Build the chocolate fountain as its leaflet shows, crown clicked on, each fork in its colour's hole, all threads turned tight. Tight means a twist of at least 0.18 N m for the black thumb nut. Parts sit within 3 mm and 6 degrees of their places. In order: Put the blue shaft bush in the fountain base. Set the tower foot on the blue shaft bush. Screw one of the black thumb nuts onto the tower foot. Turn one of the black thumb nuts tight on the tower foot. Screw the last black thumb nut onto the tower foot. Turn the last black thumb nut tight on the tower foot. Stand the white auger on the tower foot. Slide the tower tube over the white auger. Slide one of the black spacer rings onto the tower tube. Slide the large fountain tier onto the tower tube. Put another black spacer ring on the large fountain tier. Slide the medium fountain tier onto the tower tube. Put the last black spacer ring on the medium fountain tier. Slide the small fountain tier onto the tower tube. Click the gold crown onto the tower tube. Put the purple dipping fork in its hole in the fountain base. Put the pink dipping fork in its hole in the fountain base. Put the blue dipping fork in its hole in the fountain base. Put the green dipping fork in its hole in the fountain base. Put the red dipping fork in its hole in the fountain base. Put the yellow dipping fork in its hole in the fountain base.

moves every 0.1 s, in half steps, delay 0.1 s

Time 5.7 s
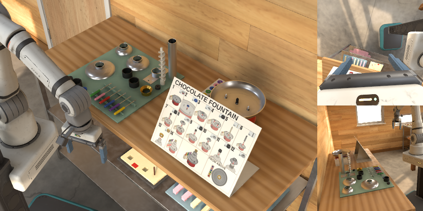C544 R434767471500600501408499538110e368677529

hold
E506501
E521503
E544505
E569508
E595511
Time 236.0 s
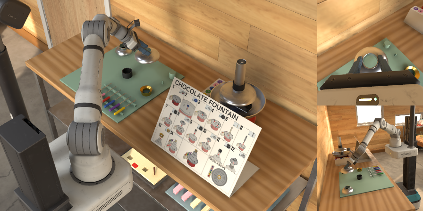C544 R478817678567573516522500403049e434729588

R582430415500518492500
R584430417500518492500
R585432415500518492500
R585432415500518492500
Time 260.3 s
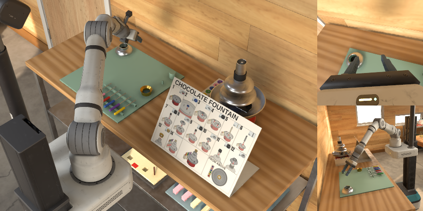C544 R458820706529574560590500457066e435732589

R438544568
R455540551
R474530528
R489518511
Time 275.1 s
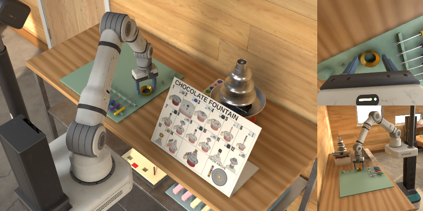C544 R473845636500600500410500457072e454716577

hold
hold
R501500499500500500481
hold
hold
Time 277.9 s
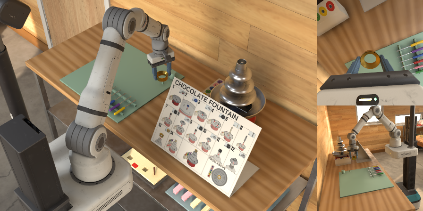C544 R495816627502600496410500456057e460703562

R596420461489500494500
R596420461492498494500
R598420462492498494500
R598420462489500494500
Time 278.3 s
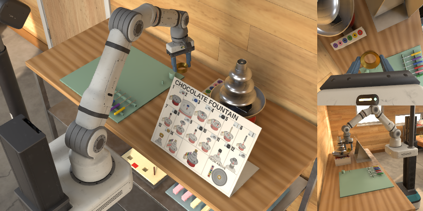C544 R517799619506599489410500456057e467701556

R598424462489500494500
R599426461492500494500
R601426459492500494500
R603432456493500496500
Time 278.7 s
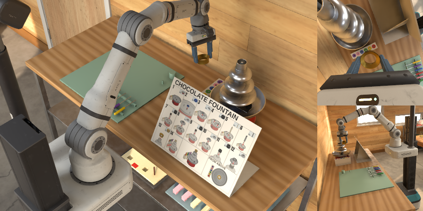C544 R538782611509598482411500455057e474703553

R603442456494498497500
R598456454
R586472456497500497500
R565488463
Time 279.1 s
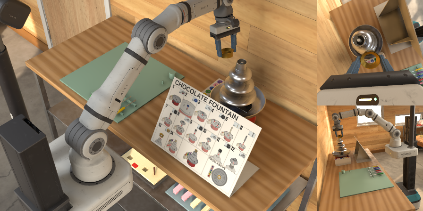C544 R561769602511597478411500455057e486711552

R541502473
R520506483
R507504493
R501502499
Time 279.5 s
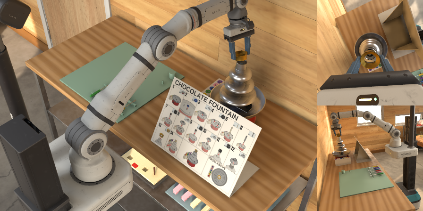C544 R571768596512597477411500455057e492716550

hold
hold
hold
hold
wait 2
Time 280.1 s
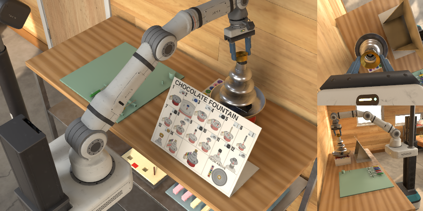C544 R571768596512597477411501455057e492716550

R499502499
R499506499
R499508499
R501508499
R503504497
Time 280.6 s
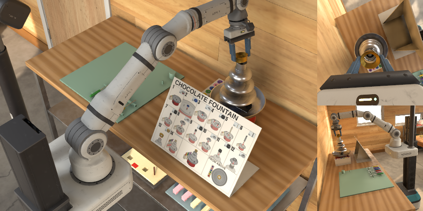C544 R571769595512597477411500455057e492716550

R503502494501500501500
R503500492
R504500490
R503502492507500504500
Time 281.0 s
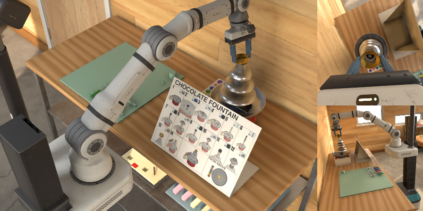C544 R572771594512597478411500455057e492716549

R501504496516500507500
R501504496520500509500
R500504497521500510500
R500504500523500511500
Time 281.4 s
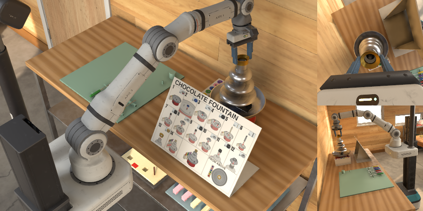C544 R572771593507599487411500455057e493714546

R499504501518500510500
R500502500511500506500
hold
R500498500
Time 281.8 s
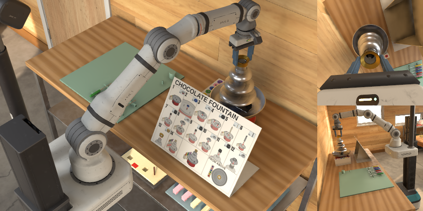C544 R572773593500600499411500455057e495713542

hold
R497498500500500500490
R499502501
R499506501
R500510500
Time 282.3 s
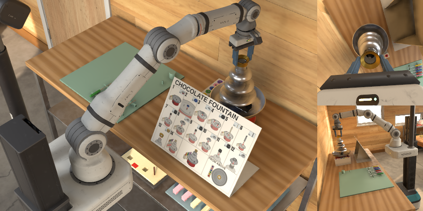C544 R572773594500600500411500455057e495712542

R500516500
R500520500
R500526500
R500530500
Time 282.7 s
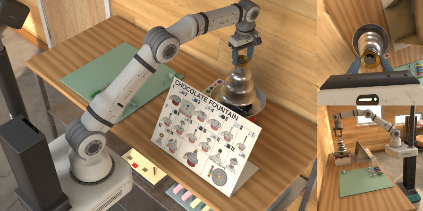C544 R572773594501600501411501455057e494712542

R500530500
hold
hold
hold
R500514500
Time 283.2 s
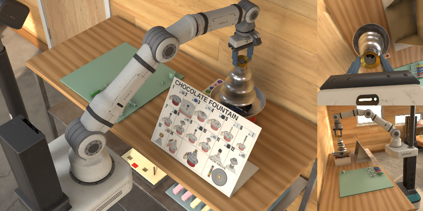C544 R572773594502600501411502455057e494712542

R500502500499500504516
R499500499
hold
R499498499
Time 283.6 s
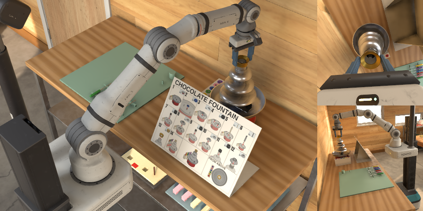C544 R572774594500600501411501455065e494712542

hold
hold
hold
R500494500
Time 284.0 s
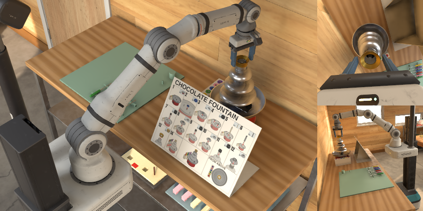C544 R572773594500600501411500455073e495713542

R500490500
R500482500
R497474500
R486468503
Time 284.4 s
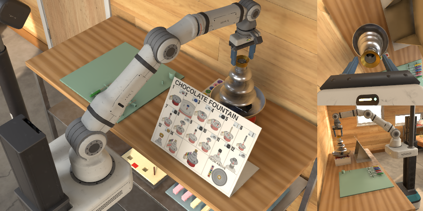C544 R572771594500600501411500455073e495713542

R470468507499498501500
R442474513499496504500
R415486520503498506500
R395500525513510507500
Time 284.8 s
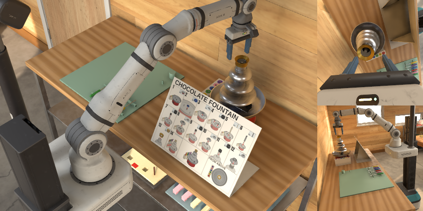C544 R566765595498600500412499453073e490708542

R383516529521522507460
R381532528530536507460
R384542528535548507460
R388548524535556507464
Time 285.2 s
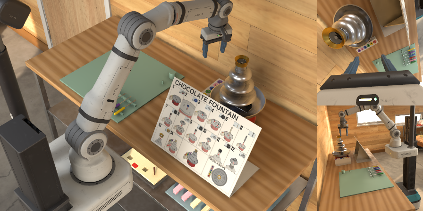C544 R541768601495599516405500468062e473692535

R390552522534558509500
R391556521530560510500
R394560518527560510500
R395562517524558510500
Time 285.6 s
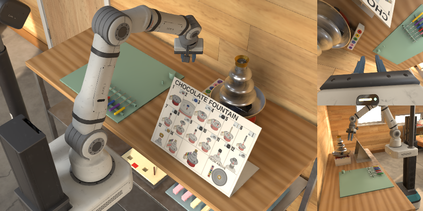C544 R517780606502592540401498512026e456682525

R397562512521556507500
R398562508518554504500
R401562503514550503500
R415554500508540500500
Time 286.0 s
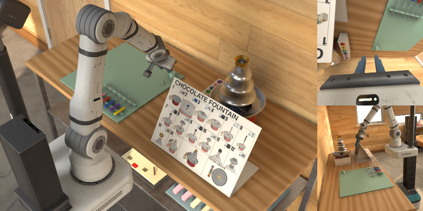C544 R497792608516585550413489547026e446679524

R426548500506530497500
R431546501507528496500
R418554500507528493500
R405564498504524490500
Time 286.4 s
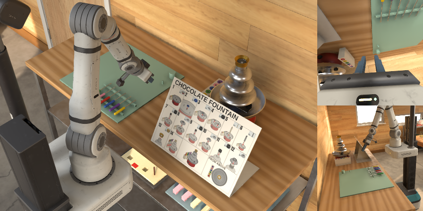C544 R477805608533581548432485572026e440680531

R400570498500514489500
R400572498496504487500
R398574497490492493500
R401576497486482497500
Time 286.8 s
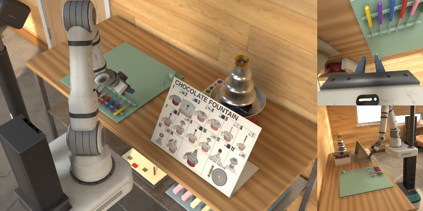C544 R455820607546577544440491579026e428687548

R419570498486480500500
R438560500489484500500
R460542500493490501500
R480524500496494504500
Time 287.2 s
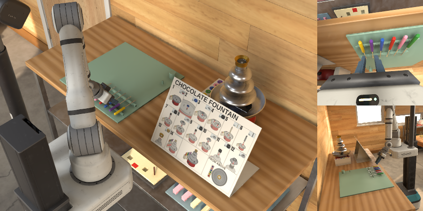C544 R438835606543580542431500572026e416697561

R494510500
hold
hold
R500498500
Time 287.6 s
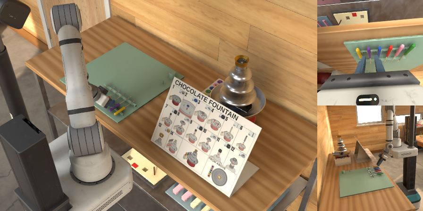C544 R435838606540582541429500570026e415699564

hold
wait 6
R501504501
R504510501
R506518500
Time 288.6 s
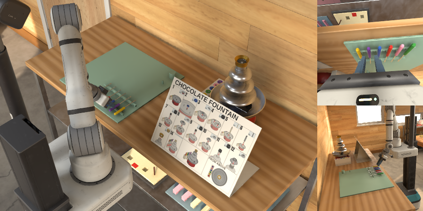C544 R435839606540582541429500570026e415699564

R504522499500502500500
R501524499
R500522500
R500516500
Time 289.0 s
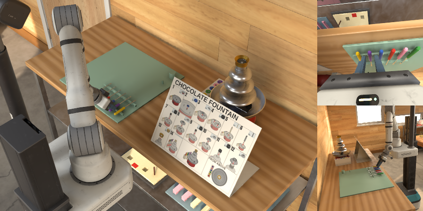C544 R436843606540582541429500571026e415703568

R500510500
hold
hold
R500500500500500500474
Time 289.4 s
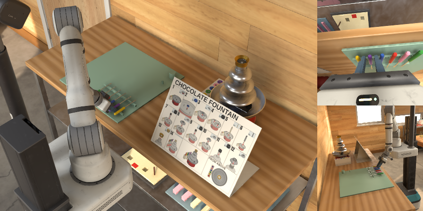C544 R436846606540582541429500571026e415705570

hold
hold
R500498500
hold
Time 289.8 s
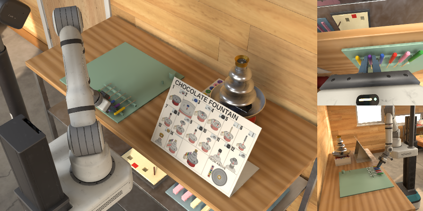C544 R436846606540582541429500571011e415705570

hold
hold
hold
R500492500
R501482501
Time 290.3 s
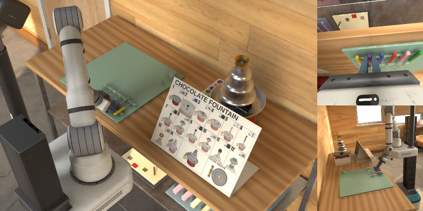C544 R436845606540582541429500571011e415705570

R508464500503504500500
R520446503507512501500
R537426509518526507500
R555410513530542513500
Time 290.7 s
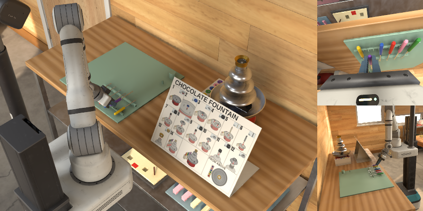C544 R439836607542581541434496575011e417699564

R569402516542560520500
R579398517554574526500
R583400519561582530500
R585404517565588531500
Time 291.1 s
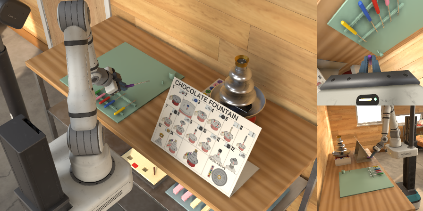C544 R454815611550573546480459589011e426687548

R593420517565590531500
R602442520564590530500
R614466522562590528500
R622486523561590527500
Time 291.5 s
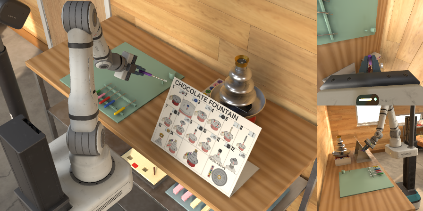C544 R475799615563566540545426550011e432683540

R626494522564590524500
R626498522566588521500
R626500522568586517500
R627502523569586516500
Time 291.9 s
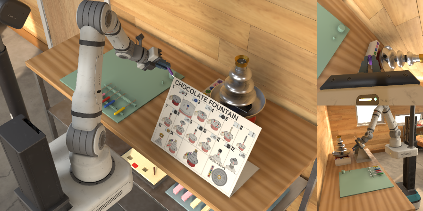C544 R503798620574563524568432472011e442688548

R626502524571584512500
R624500523571580509500
R624500523566570504500
R623500524557558500500
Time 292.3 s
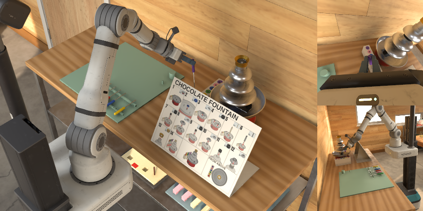C544 R530798626578562509534470411011e454697557

R614502524542542497500
R599506523528528494500
R572510516517516494500
R545512511507506496500
